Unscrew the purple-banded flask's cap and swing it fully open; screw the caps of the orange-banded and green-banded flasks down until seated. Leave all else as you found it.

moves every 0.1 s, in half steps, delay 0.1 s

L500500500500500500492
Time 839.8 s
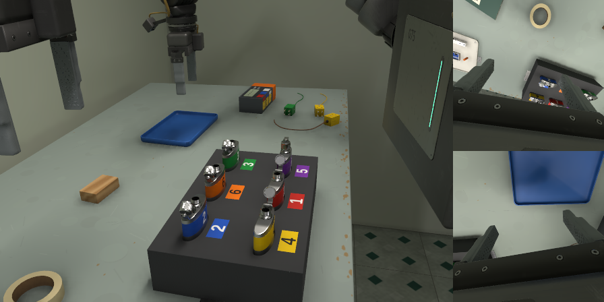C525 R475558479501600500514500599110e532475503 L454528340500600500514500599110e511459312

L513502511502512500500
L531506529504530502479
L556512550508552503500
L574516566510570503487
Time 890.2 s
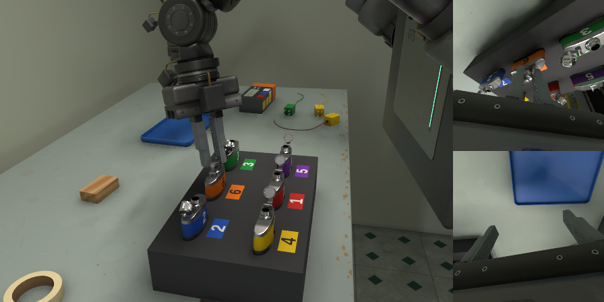C525 R475558479501600500514500599110e532475503 L493564388511597477591500541015e504470348

L508500499500630500495
L507500495500630500500
L506500495500630500500e531462488
L505500493500628498504
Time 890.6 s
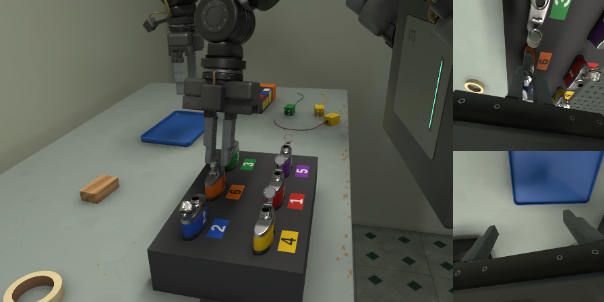C525 R475558479500600500514500599110e532475503 L494565388488597477589500454015e513462353

L506500495500620498511
L504500496500578498500
L500500498500534500500e507492487
hold
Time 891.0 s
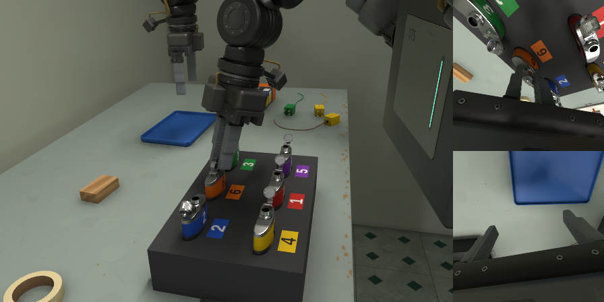C525 R475558479501600500514500599110e531475503 L495565387476597490540500409026e515457346

hold
hold
hold
hold
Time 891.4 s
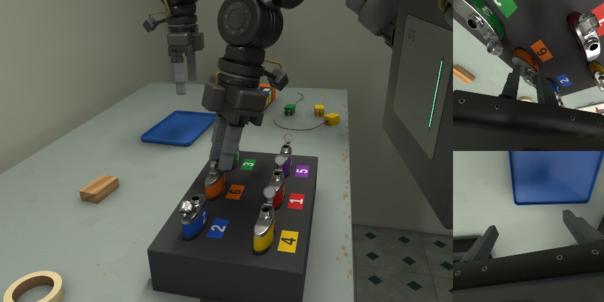C525 R475558479500600500514500599110e532475503 L495564387476597490540500408026e516456346

hold
L502500500
hold
hold
hold
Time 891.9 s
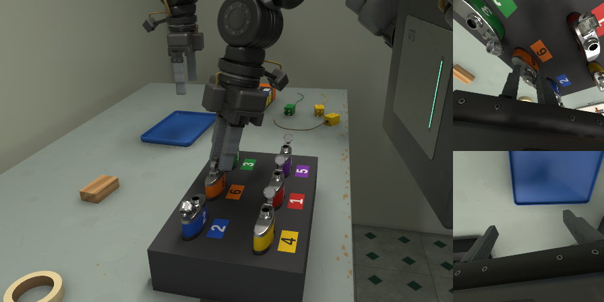C525 R475558479500600500514500599110e532475503 L495565387476597490540500408026e516456346

L504480502
L509462505500498498500
L512450515504480498500
L511456525506460495500
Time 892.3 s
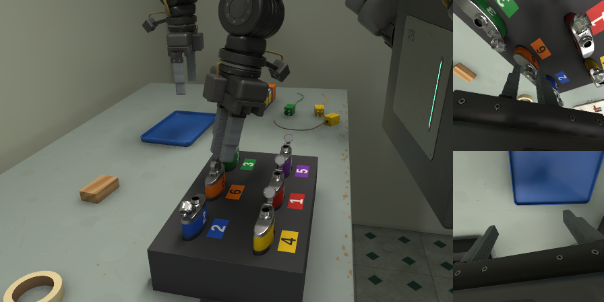C525 R475558479501600500514500599110e532475503 L496560388477597490541500409026e518454345

L506472536509440493500
L503490542511430489500e487516524
L503500546511424489500e479524525
L505504544511426489500e474528521
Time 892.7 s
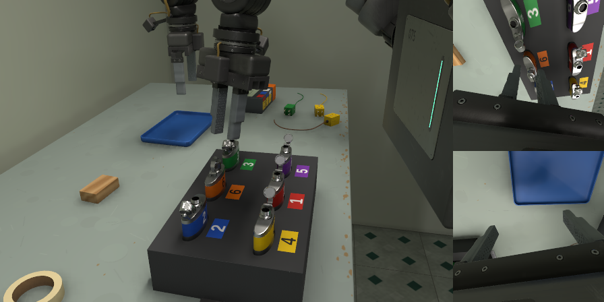C525 R475558479501600500514500599110e531475503 L497555396488599488579502439026e518455349

L504516540511432491500e469534514
L502526532509446493500e467536512
L502534516506468495500
L500534504
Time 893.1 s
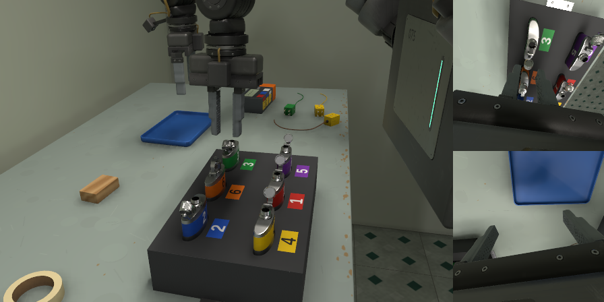C525 R475558479501600500514500599110e532475503 L498559403498600492596500472026e512462351

L500530498
L500520498
L500510498
hold
